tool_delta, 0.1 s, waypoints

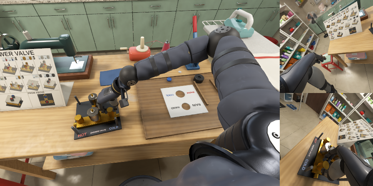R -140 509 323, 0 100 0, -100 0 -4, 22, tips 14 27 124, 24 62 125, 5 65 125, -10 43 56, -22 42 51. L -524 279 -102, 0 100 0, 65 0 -76, 96, tips 15 12 123, 21 -106 124, 4 -106 125, -13 -107 122, -28 -104 102. Base. Head -30 50. Camera 593, 0 77 64, 100 0 0

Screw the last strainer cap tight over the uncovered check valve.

R500500501500500501486t501520494i498491497m500490496r500500500l501500501 L499500500501500501500t500500500 B500500500 E502500
